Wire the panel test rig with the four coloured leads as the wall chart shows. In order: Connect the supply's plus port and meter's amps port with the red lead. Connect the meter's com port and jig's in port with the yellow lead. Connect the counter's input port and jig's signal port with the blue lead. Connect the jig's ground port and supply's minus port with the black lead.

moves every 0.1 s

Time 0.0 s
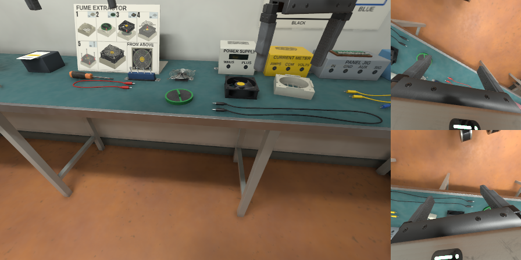C540 R543528328500600500402500478110e597488283 L448507339500600500402500478110e435485277 E487540

hold
E494490
E480469
E466446
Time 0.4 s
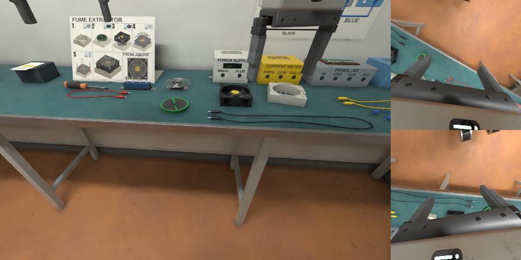C538 R540529329500600500403500476110e596489286 L445508338500600500403500476110e434486275 E486538

E461437
E469450
hold
hold
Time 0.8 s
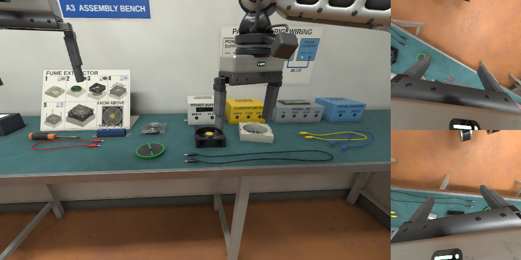C524 R525534332500600500408500462110e586494298 L430513327500600500408500462110e428491263 E477524

hold
hold
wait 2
R496503497497503503460 L499507505502496496460
R492507494493507507460 L499514510503492491460
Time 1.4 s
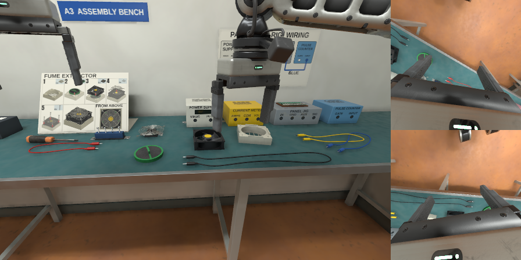C524 R524534332499600499408499462110e586494298 L430513327501600501408501461109e426492263 E477524

R486511490489513510460 L498521514504488486460
R481513487484518514460 L499525516504483481460
R478511485480522515460e511522509 L500526517504479477469
R476508485478524515485e511522507 L503526517503476474500
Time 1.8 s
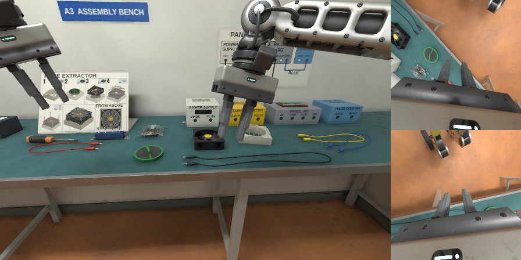C524 R516540327476595479404474492028e590501301 L429525334528595511426528439025e414498261 E477524

R475504487477525515500e510517504 L504522514500474472500
R475498489476525514500e510515502 L503517512498474472500
R475493493474525513500e509514501 L503512511496474472500
R475490496473525512500e508513500 L502509511495473472500
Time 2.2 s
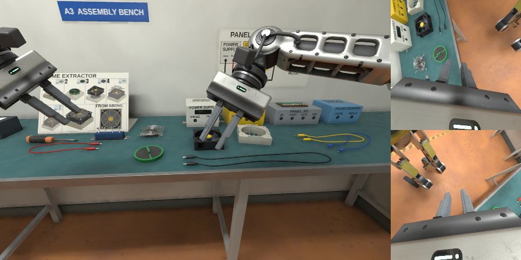C524 R505539322446575462417460540024e594508303 L431533340558577526473548417025e399507255 E477524

R475487500473525511500e507511500 L501505510494474472500
R476483504473525510500e507509499 L500501509493476473500
R477481508473524510500e505506499 L499498509491476473500
R479480511474523509500e505506499 L497496509490475472500
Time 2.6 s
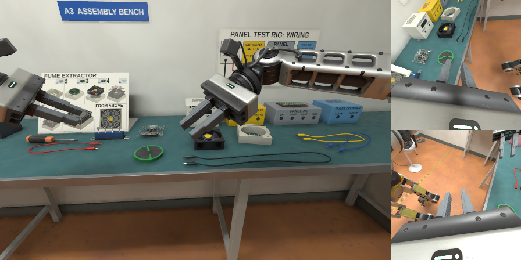C524 R495533323423551461443472577024e596512302 L431534344571557542520541411025e390513248 E477524

R479477514473523509500e503505500 L496493509490475472500
R478475517472524509500 L495491509490476471500
R479475521472524508500 L495488510490476471500
R481474524473523508500 L495485510489476472500
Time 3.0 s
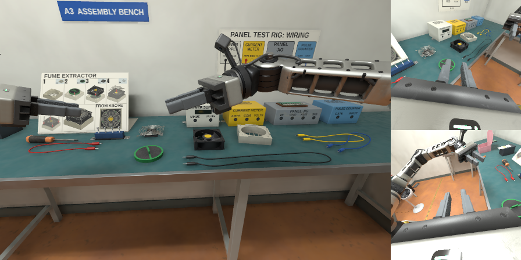C524 R484522331405523479481510598024e597513303 L429530349570530565567503426025e384517241 E477524

R482474526472524509500 L495482509489477473500e497490487
R484474527471524509500 L494480508490477473500e500485487
R487477527472524509500 L494479507490476473500
R491479527473524509500 L493478505490476473500
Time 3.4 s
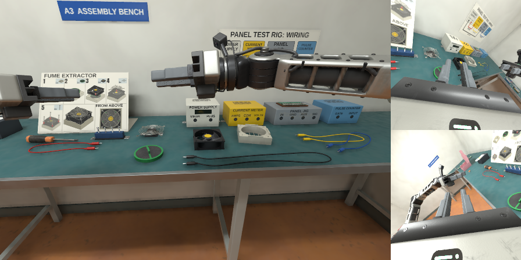C524 R477510343401507509511551585024e595509302 L427521352552517584581461457025e383511235 E477524

R495482527474523509500 L491477502491475473500
R498485526474523509500 L488479499491475473500
R503488525473524510500 L484482495492475473500
R507492524473524511500e494486495 L481485491492475472500
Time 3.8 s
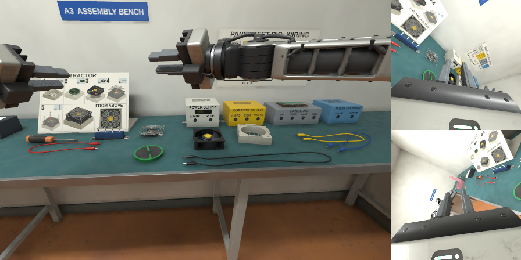C524 R476504354409504541526582550024e591501300 L421512352524513596566425494025e390496229 E477524

R512496522474524512500e496494499 L477489487493475472500e519470484
R516499520474523512500e499500502 L475493485494476472500e510483484
R520504517473523512500e500502502 L472499481494476470500e497498485
R525508515473524513500e501506504 L471503479494476468500e486511486
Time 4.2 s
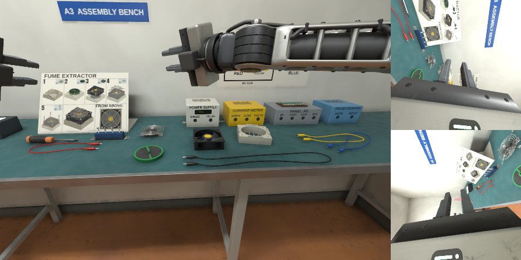C524 R483504363428511568519598503024e590500300 L410509345493519598524405520025e394488222 E477524

R529511512474524514500e502506503 L472508477495477469500e479522489
R531515510474523514500 L473512475495478469500e477528491
R532517507474522514500 L473515472495478469500e481525490
R534519504474522515500 L474518469495478469500e488515487
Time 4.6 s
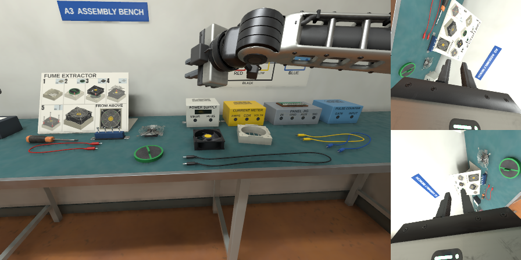C524 R497510367451529582491592462024e592502300 L398514333474535590469409527025e385499217 E477524

R536522501474523515500 L477520468495477469500e493509485
R536524497474523515500 L480520467495477470500e495507485
R536526493474522515500 L483522465495478471500e494509484
R536527490474522514500 L485523463495477471500
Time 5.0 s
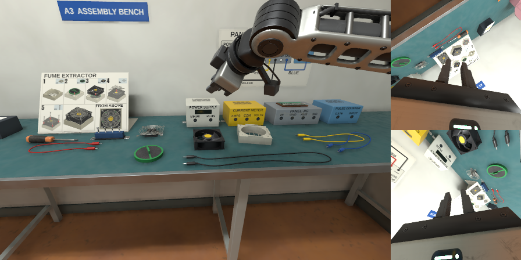C524 R511519367467550581458569441024e596505298 L390522320466554577429432516025e381503210 E477524

R535527486474522514500 L488524460494477471500e491518485
R534526483475523514500 L491524459493477472500
R534527478474523513500 L494524457492477473500
R533526475473522512500e513519496 L497521456491477474500
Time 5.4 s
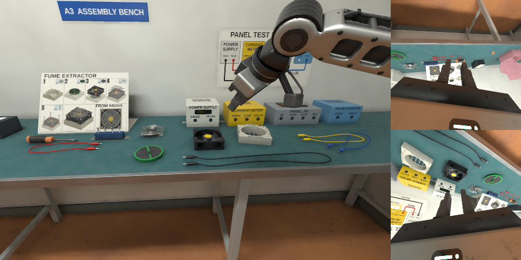C524 R528532358480576562422527443024e602511295 L385534300471577557404474487025e378511203 E477524

R529522476476519510500 L500519459491479477500
R523517479481516507500 L501515465492483482500
R515510485488511504500 L501509476494489488500
R508505491493506502500 L500505487497494494500
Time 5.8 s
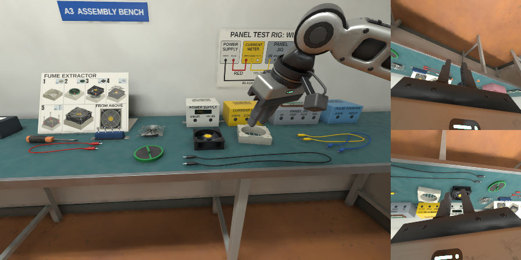C524 R539540349483589543409502460024e607517293 L385540285482589542407498464025e377517197 E477524

R503503497496502501500 L500503496499497498500
L500501499
R500500500
hold
hold
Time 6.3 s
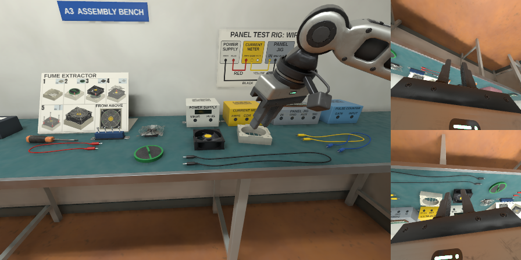C524 R539540348483590540408500461024e607517293 L385541283483590540408500461025e377517196 E477524

B502500506
B507500516
B512500527
R499501501 B516501537
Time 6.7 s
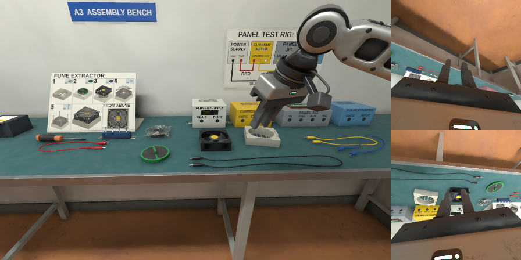C524 R539540348483590540408500461024e606518295 L385540283483590540408500461025e376517195 E477524

R499500501 L499500500 B520501547
L499500499 B524501556
B527501563
R499500500 B530502569
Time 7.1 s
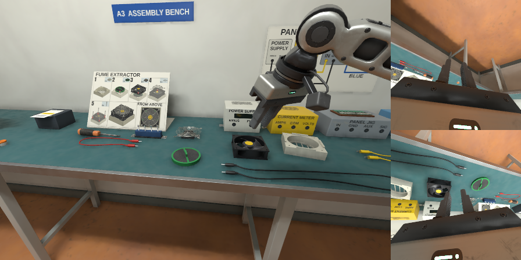C524 R539540348483590540408500461024e607517293 L385540283483590540408500461025e376517196 E477524

B531502573
L499501500 B532502576
R500500500 B533503577
B533503576
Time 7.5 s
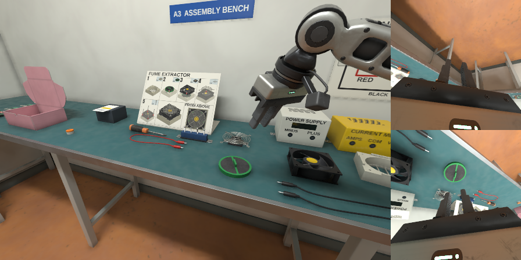C524 R539540348483590540408500461024e607517293 L385540283483590541408500461025e376518196 E477524

B531502573
B529502569
B527502564
B525501558
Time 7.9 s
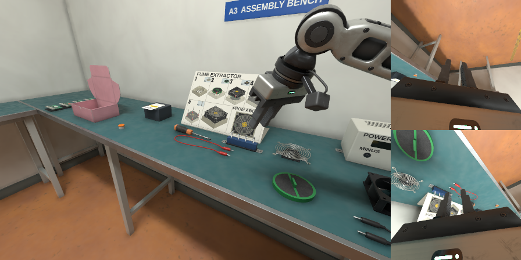C524 R539540348483590540408500461024e607517293 L385541283483590541408500461025e377518196 E477524

B521501549
R501500499 B517501540
L501500500 B512500530
B508500519
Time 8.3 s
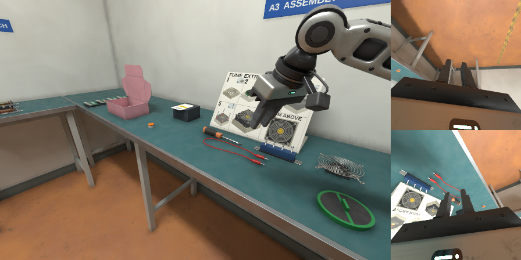C524 R539541348483590540408500461024e607517293 L385541283483590540408500461025e377517196 E477524

R502500500 L501499501 B504500508
B505500501
B512500499
B522500500
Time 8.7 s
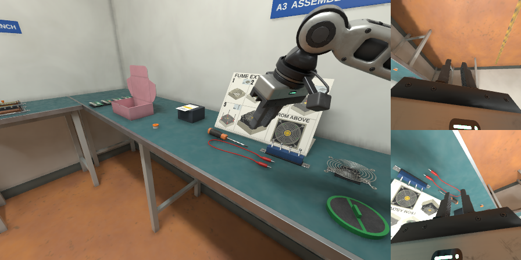C524 R539540348483590540408500461024e607518294 L385540283483590541408500461025e376517197 E477524

B532500501
B541500501
B548500501
B554500501
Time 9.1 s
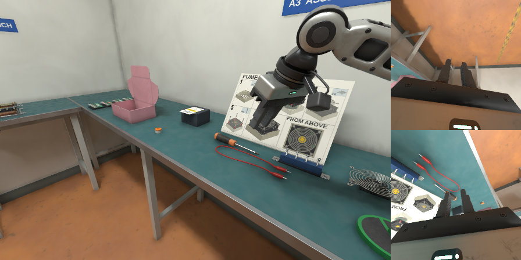C524 R539540348483590540408500461024e606518296 L385540283483590541408500461025e375517199 E477524

B559500501
B564500501
B566500501
B567500501
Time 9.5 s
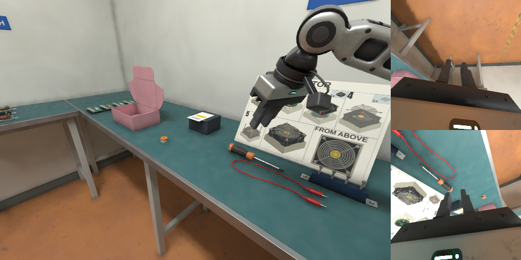C524 R539541348483590540408500461024e607517293 L385540283483590540408500461025e377517196 E477524

B566500501
B564500501
B561500501
B557500501
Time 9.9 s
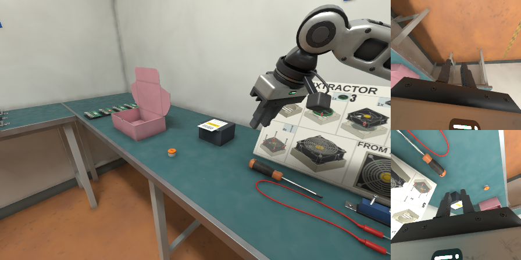C524 R539541348483590540408500461024e607517293 L385540283483590540408500461025e377517196 E477524

B552500500
B545500500
B537500501
B528500501
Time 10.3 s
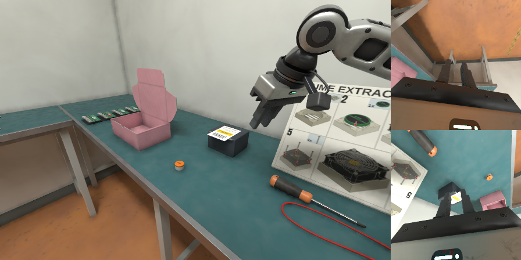C524 R539541348483590540408500461024e607517293 L385540283483590540408500461025e377517196 E477524

B519500500
B509500500
B502500498
B499500491
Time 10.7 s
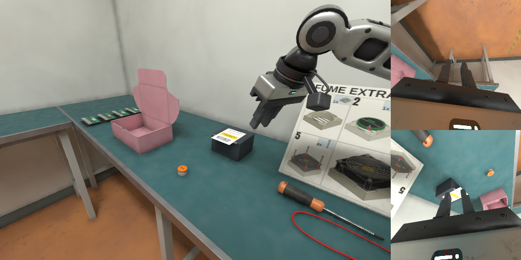C524 R539541348483590540408500461024e607517293 L385540283483590540408500461025e377517196 E477524

B499500483
B500500474
R501500500 L501500501 B501500466
B501500458
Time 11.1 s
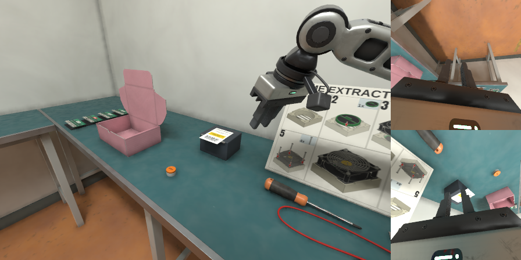C524 R539540348483590540408500461024e607518293 L385540283483590540408500461025e377517196 E477524

R501500500 B500500451
B500500445
B500500439
R500500500 L500500501 B500500433
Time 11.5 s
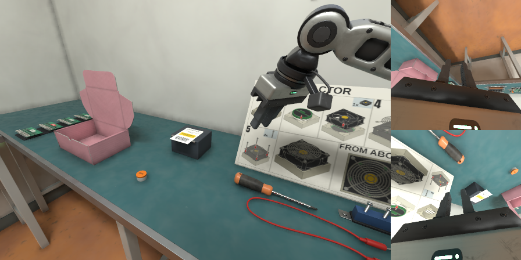C524 R540540348483590540408500461024e607518293 L385540284483590540408500461025e377517196 E477524

R501500499500501500500 B500500429
L501500500500501500500 B500500426
R500500500 B500500423
L500500500 B500500420
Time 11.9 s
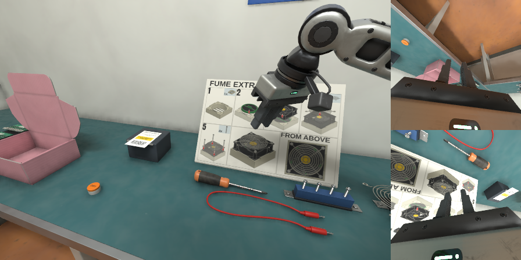C524 R540540348483590540408500462024e610518290 L385540284483590540408500462025e376517200 E477524

B500500420
B500500420
B500500421
B500500422
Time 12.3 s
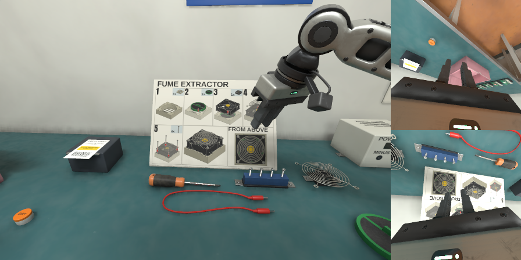C524 R540540348483590540408500462024e608518293 L385540284483590540407500462025e377517197 E477524

B500500425
B500500429
B500500434
B500500439
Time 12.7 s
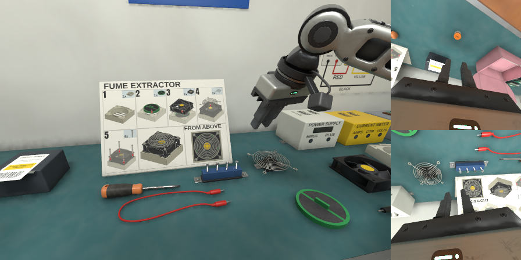C524 R540540348483590540408500462024e607518293 L385540284483590540407500462025e377517197 E477524

B500500444
B500500451
R499500500 B500500458
L499500499 B500500466
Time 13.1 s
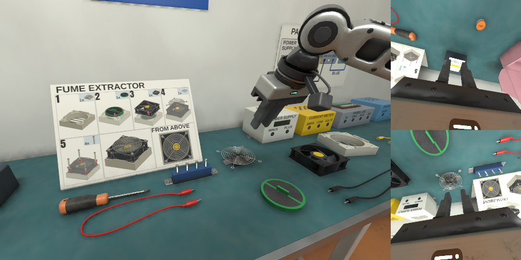C524 R540540348483590540408500462024e607518293 L385540284483590540407500462025e377517197 E477524

B500500474
B500500482
R499500501500499500500 L500500499500499500500 B500500491
hold
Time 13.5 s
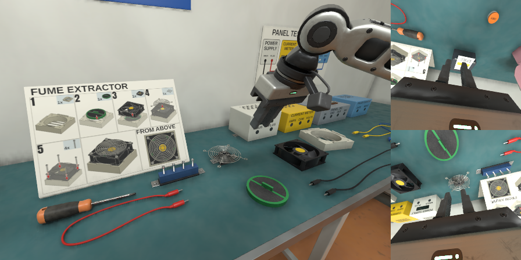C524 R539541348483590540408500461024e607518293 L385540283483590540408499461025e376517196 E477524

hold
hold
hold
R500501501500503500500 L504501502500502500500
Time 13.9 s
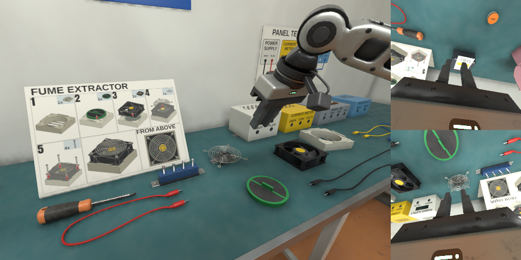C524 R539540348483590540408500462024e607518293 L385540283483590540408500461025e377517196 E477524

R501502502500506500500 L509502505500504500500
R501505504501510500500 L517504510500507500500
R501507506501516500500 L525506514501511500500
R502509508501522500500 L534508519501515500500
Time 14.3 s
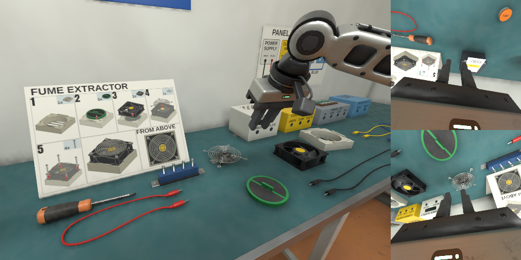C524 R540543350492590543402500481024e606516294 L394543288488590543403500474025e377515199 E477524

R503510509501526500500 L542510524501519500500e504485522
R504512509501527500500 L549512528501522500500e505483527
R504512509501528500500 L553513529501523500500e506485533
R503511509502529500500 L556513530501524500500e508486538
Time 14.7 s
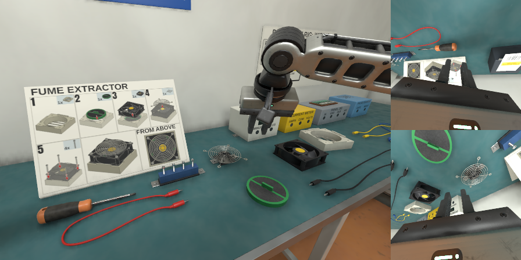C524 R541548354511589545403500523024e601512298 L416548301503589545400499508025e379508211 E477524

R503512508502529500500 L556513530501525499500e511488541
R504512508501529500500 L556513530501525499500e513491543
R503512507501528499500 L556513530502525499500e515496546
R503511507501527499500 L556513530502525499500e518500548
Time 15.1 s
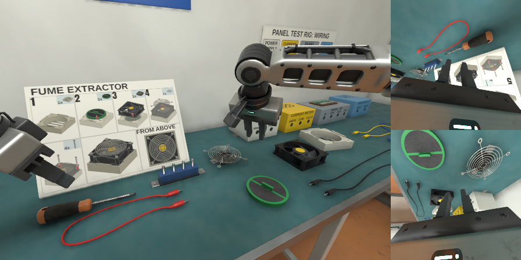C524 R543553358530588537422500562024e592507304 L441554314520589542410500544025e385504231 E477524

R503510506501526499500 L555513529501524499500e521504548
R502509505501523500500 L554512528501524499500e523509547
R501508504501519500500 L551512527502523499500e525512545
R501506503501515500500 L546511525502520499500e525514540
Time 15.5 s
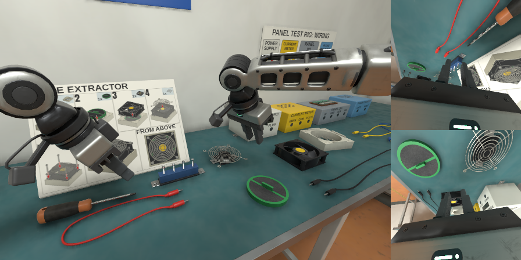C524 R544557360541587528444500583024e584506308 L462559324533588534429500570025e395507252 E477524

R501505502500512499500 L541510522501518499500e525514534
R501503502500508499500 L534508518500516499500e524513528
R500502501500504500500 L529506515501513499500
R500501500500502500500 L523505512501510499500
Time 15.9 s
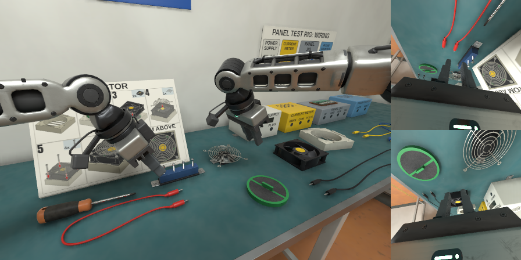C524 R544558360545587522456500590024e580505310 L479563333543587525450500586025e406513265 E477524

L517504509500508499500
L511503506500505500500
L507502504501503500500
hold
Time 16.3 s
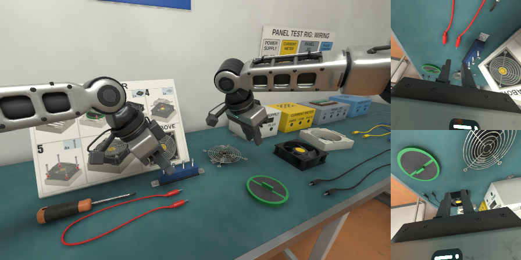C524 R544558360545587522456500590024e580506310 L484564335545587522456500590025e411516270 E477524

hold
L500500500
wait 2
L500505500
L501512499
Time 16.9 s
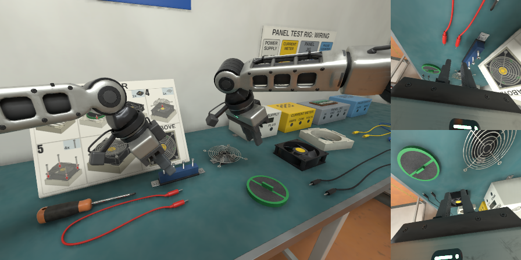C524 R544558360545587522456500590024e580506310 L484564335545587522456500590025e411517270 E477524

L501521499
L501527499e499509503
L500529499e500509503
L500526500
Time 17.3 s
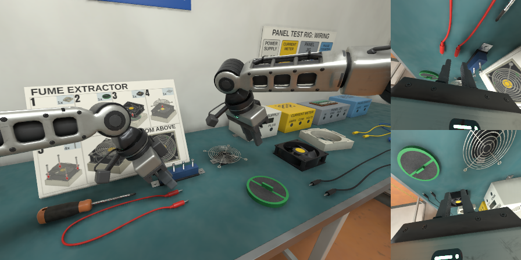C524 R544559360545587522456500590024e580506310 L484576335545587522456500590025e410521271 E477524

L500522500
L500516500
L500511499
L500506500
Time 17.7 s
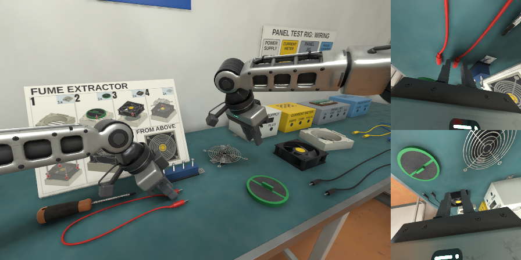C524 R544558360545587522456500590024e580505310 L484584335545587522456500590025e410525271 E477524

hold
hold
L500500500500500500476
hold
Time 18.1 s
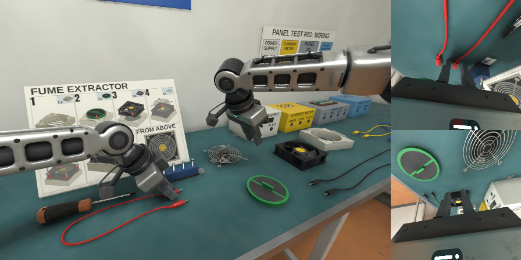C524 R544558360545587522456500590024e580505310 L484584335545587522456500590011e410525272 E477524

hold
hold
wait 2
L500495500
R499500499 L500488500500499500500
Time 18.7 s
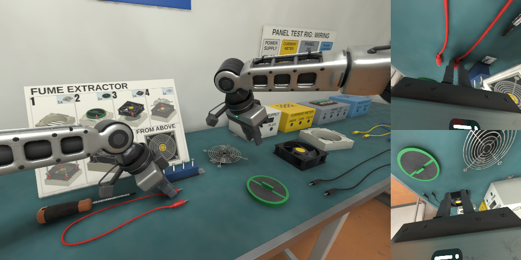C524 R544558360545587522456500590024e580506310 L484583335545587522456500590011e410525271 E477524

R496500497 L498478500500497500500
R490501494e494495500 L494469498500494500500e497477493
R481502488e489493502 L485464492500489500500
R472503482e483494504 L474463485500484500500
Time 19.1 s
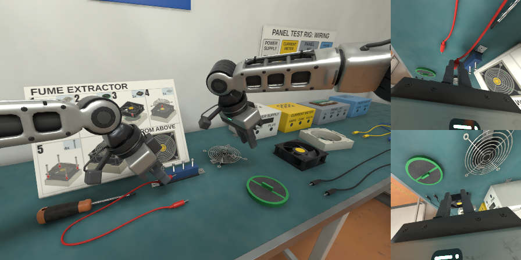C524 R538559356545587522456500590024e577504311 L479569333541587528444500583011e408516267 E477524

R461505476e475493506 L460470478499480500500
R453506471e467492507 L451478473499479500500
R449506468e461493507 L447484471500478500500
R448507467500500501500e458494505 L446487470500478500500
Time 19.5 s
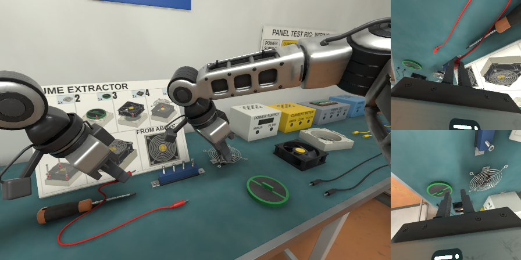C524 R517562343545586522456500590024e563501314 L458559321530586540420500560011e394505249 E477524

R450506469e457495503 L446488470499479500500
R454506471e458498501 L448489471499480501500
R460505475e463499499 L454490474500481501500
R466504479e468499497 L461492478500484500500
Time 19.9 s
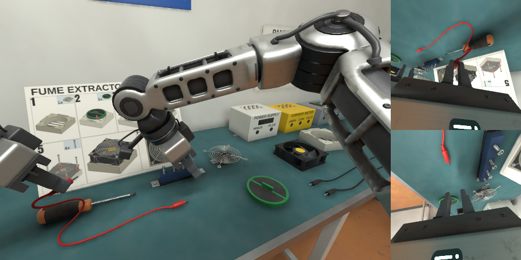C524 R497564331545587522456500590024e545500314 L437554309517586548406500534011e384504227 E477524

R473504483e473496493 L469493483501488500500
R480503487e478493491 L475495487501490500500
R487501492e485494493 L483496491501493500500
R492501496 L491498494501496500500
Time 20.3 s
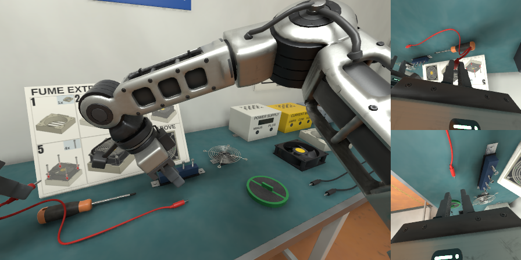C524 R490565326545587522456500590024e534497311 L427552304511585551402500522011e380507216 E477524

R496501498 L496499498
R499500499
hold
hold
R501505501499500501500
